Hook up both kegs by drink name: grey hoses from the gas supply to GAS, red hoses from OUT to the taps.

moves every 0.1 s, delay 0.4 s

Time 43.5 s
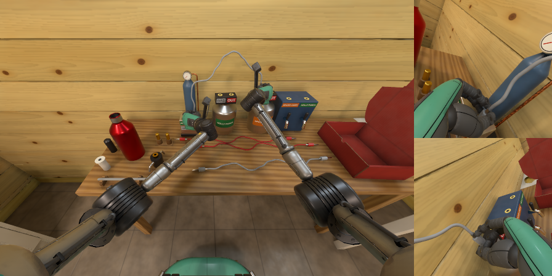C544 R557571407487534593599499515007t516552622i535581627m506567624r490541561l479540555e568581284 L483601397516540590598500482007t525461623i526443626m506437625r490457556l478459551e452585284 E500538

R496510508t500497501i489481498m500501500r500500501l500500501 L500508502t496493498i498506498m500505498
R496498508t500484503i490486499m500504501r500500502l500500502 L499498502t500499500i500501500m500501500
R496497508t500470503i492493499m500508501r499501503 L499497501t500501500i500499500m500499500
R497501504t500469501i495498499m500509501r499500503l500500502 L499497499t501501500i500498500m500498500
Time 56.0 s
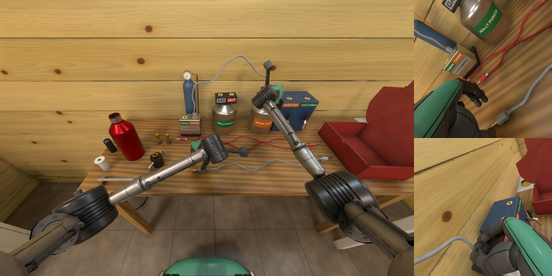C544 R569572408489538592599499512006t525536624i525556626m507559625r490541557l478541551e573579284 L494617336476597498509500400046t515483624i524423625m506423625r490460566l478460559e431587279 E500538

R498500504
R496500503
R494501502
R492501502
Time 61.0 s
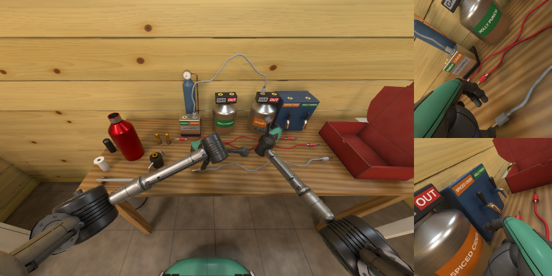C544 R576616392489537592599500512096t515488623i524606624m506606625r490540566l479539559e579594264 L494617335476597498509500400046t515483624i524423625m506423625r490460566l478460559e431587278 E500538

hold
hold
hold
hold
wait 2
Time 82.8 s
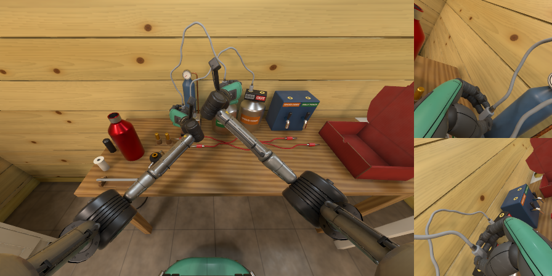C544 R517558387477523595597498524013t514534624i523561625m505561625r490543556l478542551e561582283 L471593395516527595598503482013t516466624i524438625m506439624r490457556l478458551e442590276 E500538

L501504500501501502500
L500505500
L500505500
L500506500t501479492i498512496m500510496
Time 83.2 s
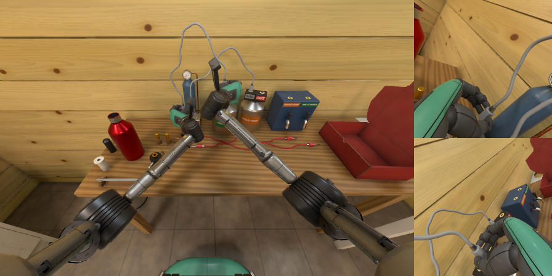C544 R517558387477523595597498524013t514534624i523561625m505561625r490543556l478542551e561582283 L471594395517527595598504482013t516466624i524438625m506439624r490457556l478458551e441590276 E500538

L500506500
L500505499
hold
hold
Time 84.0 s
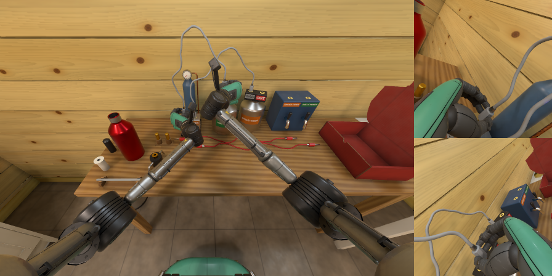C544 R517558387477523595597498524013t514534624i523561625m505561625r490543556l478542551e561582283 L471598395517526595598505481013t515466624i523438625m507438625r490457556l478458551e442591276 E500538

L499508500
L500510500i498516494
L500512500
hold
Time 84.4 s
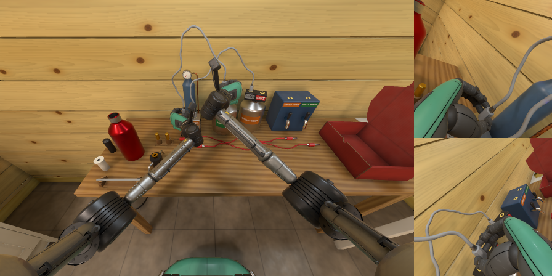C544 R517558387477523595597498524013t514534624i523561625m505561625r490543556l478542551e561582283 L471598395517526595598505481013t516466624i523438625m507439624r490457556l478458551e442591276 E500538

hold
hold
L500502500t500484494i498509497m499508497
L500500500t499500500i500501500m500501500
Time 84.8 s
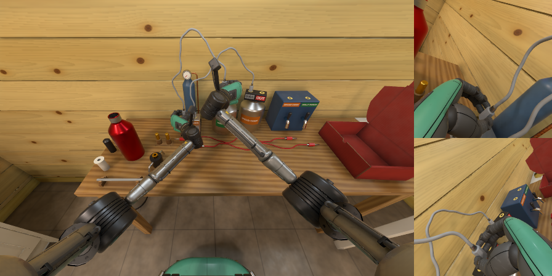C544 R517558387477522595597498524013t514534624i523561625m505561625r490543556l478542551e561582283 L471601395517525595598505481013t517466624i524438625m508439624r490457556l478458551e442591276 E500538

R500500501 L500499501t500501500i500499500m500499500
L500498501499500500500t500501500i500498500m500498500
L501493501495500501500t500501500i500498500m500498500
L501488502491501502500t500502500i500497500m500497500
L501487503489501502500
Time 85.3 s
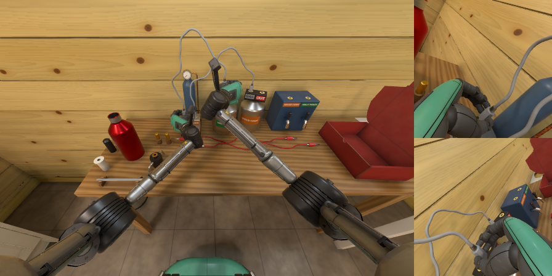C544 R517558387477523595597498524013t514534624i523561625m505561625r490543556l478542551e561582283 L471600395517526595598505481016t517468624i524437625m508438625r490457556l478458551e442591275 E500538

L501490502490500502500i500499500e501492509
L501495501494500501500t500502500m499500500r500501502l501501504
Lt499502500m499500500r500502506l500501503
L499500500499500500500
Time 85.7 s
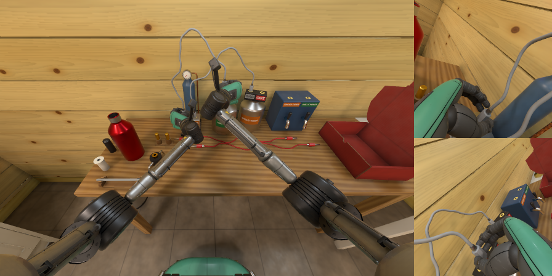C544 R517558387477523595597498524013t514534624i523561625m505561625r490543556l478542551e561581283 L471598395517535592598505480020t516469624i524435625m508435625r490457556l478458551e442590276 E500538

Lr500501504l500500502
Lr500501503
Lt499498500i500502500m499502500r500501504l501501505
Lt499496500i500504500m499504500
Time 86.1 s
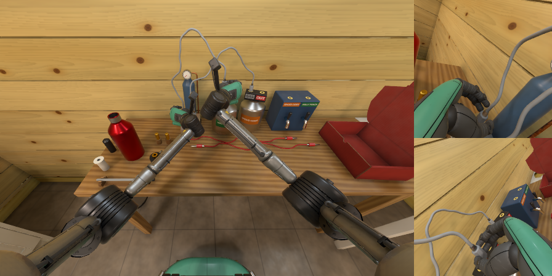C544 R517558387477523595597498524013t514534624i523561625m505561625r490543556l478542551e561581283 L471596396516542590598505480023t516472624i524434625m507434625r490459560l478459554e442588278 E500538

Li500504500r500500502
Lt500496500i500504500m500501500
Lt500496500i500504500m500499500
Lt500496500i500505500
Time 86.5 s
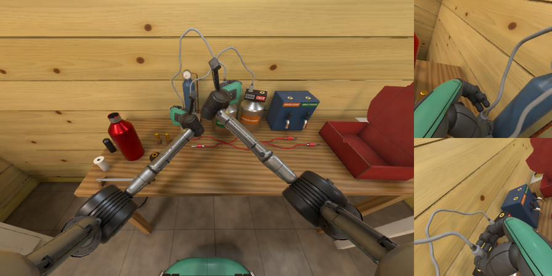C544 R517558387477523595597498524013t514534624i523561625m505561625r490543556l478542551e561581283 L471596396516542589598505480020t515470624i524436625m506436625r490460565l479460558e442588279 E500538

Lt500502500i500505500
Li500505500
Lt500496499i499501500m500502500
Lt501490498i499502499m500504499r500500498l500500498
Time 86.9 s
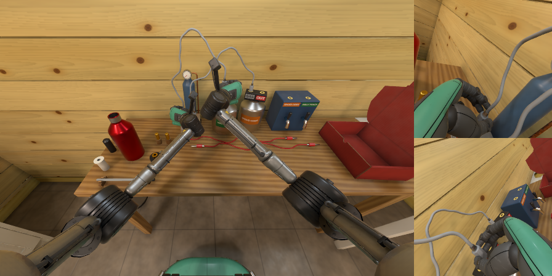C544 R517558387477523595597498524013t514534624i523561625m505561625r490543556l478542551e561581283 L471596396516542589598505480014t515467624i524441625m506435625r490460566l479460559e442588279 E500538

Lr500500497
Li499504498m500504498l501500497
L500500500t500490497m500505498r500500497
Lt500488496i499505498m500506498r500500497l501499498
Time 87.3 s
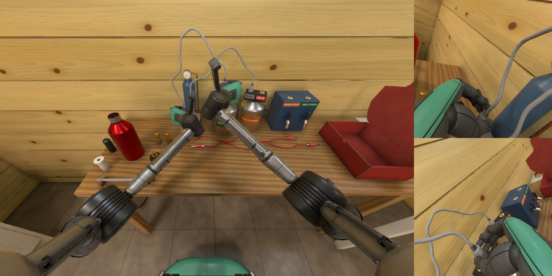C544 R517558387477523595597498524013t514534624i523561625m505561625r490543556l478542551e561581283 L471596396516542589598505480012t515466624i524443626m506436625r490460566l479460559e442588279 E500538

L500501500r500500497l500500498
L500505500r500500497l500500498
L500510500t499491497l500500498
Rm500489494 L500515500t499489497r500499497l500499498
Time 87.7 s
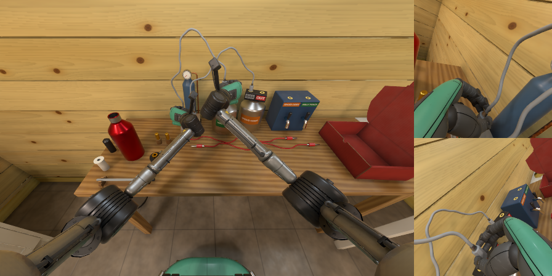C544 R517558387477523595597498524013t514534624i523561625m505561625r490543556l478542551e561582283 L471596396516542589598505480009t516464624i524444625m506437625r490460562l479460556e442588279 E500538

L499519500t498488496i499506498m499507498l500499498
L499521500t496487495m499508497
L499523501r500499499l500499499
L499520501i498508497l500499499
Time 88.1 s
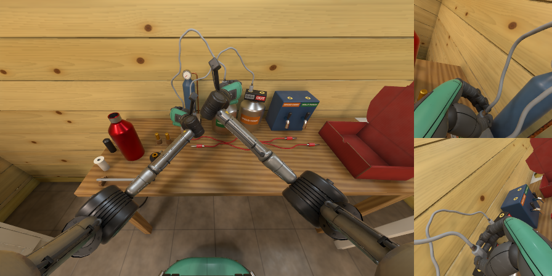C544 R517558388477522595597498524013t514534624i523561625m505561625r490543556l478542551e561582284 L471597396516541590598505480006t521461623i524444625m507437625r490460559l479460553e443588279 E500538

L499520500r499499499
hold
hold
Lr500498499
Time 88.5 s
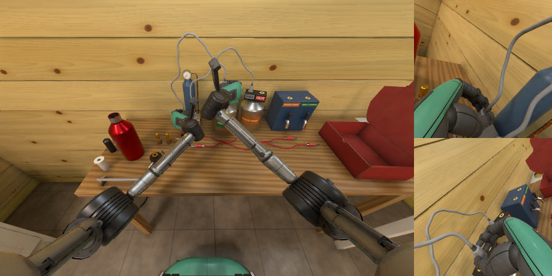C544 R517558388477522595597498524013t514533624i523561625m506561624r490543556l478542551e561582284 L471601397516540590598505480005t524459623i525443625m506436625r490459557l478458551e443589278 E500538

hold
Lt493490497i497508498
R500501504 L498511500t497496499i499504499m500504499r500501500
R502502505 L498500500t500501500i500500499m500499500
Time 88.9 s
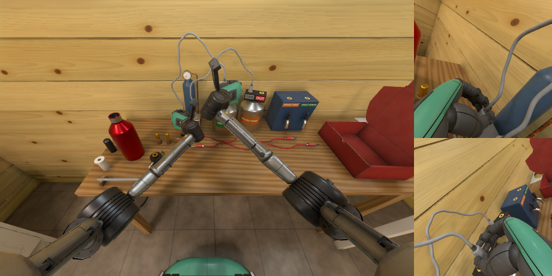C544 R517558388477522595597498524013t514533624i523561625m506561624r490543556l478542551e561582284 L471601397516539590598506480005t525459622i525442625m506436625r490458556l478458551e443589279 E500538

R503502506 L498497500i500499500
R505501505 L498497499t500502500i500498500m500498500
R506500505 L498495494t499502500i500497500m500498500
R507501505 L497493488t499503500i500496500m500496500
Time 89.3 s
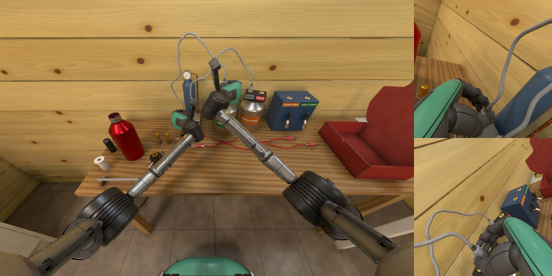C544 R517558388477522595597498524013t514533624i523561625m506561624r490543556l478542551e561582284 L471601396516540590598506480006t526459623i526442626m506435626r490457556l478458551e443589278 E500538

R508502507 L496489478t494513501i499489500m500491500r500501502l500502504e487508489
R509502508 L495486468499500500500t492520501i499484500m500487500r500502506l500501503e482512483
R509502508 L494483459497500499500t493517501i499487500m500490500r500501505l501502506e481513480
R509502506 L494481455495500499500t495510501i499493500m500497500l500500503e483512480
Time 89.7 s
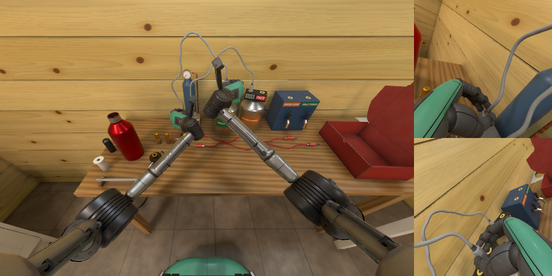C544 R520559390477523595597498524013t514533624i523561625m506561624r490543556l478542551e562581283 L470599393516542589598505480013t525463623i526439625m506432626r490458556l478458551e442590276 E500538

R507501505 L495480456494500499500m500502500r500500502l500500503e487510483
R506501505 L497482459493500499500r500500502l500500502e491508486
R504501504 L498486468494500499500t499500500r500500502
R503500503 L498490478496500499500r500500502
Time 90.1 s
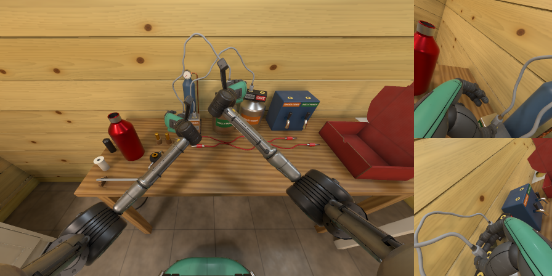C544 R523560393477523595597498524013t514533624i523561625m506561624r490543556l478542551e563581283 L468593380516544588598504480044t518481624i525424625m506420626r490460561l478460556e436594270 E500538

R502501501 L499495488497500500500r500500502l501500501
L500498495r500500502
hold
Lr500500501l500501501
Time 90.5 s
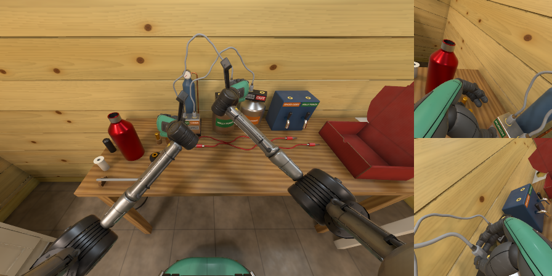C544 R526560395477523595597498524013t514533624i523561625m506561624r490543556l478542551e564580284 L467587365517552584598501480045t516483625i524423625m506423626r490460563l478460558e432598264 E500538

hold
R497500503
R492501507500500501500
R486503513
R482505518500501501500
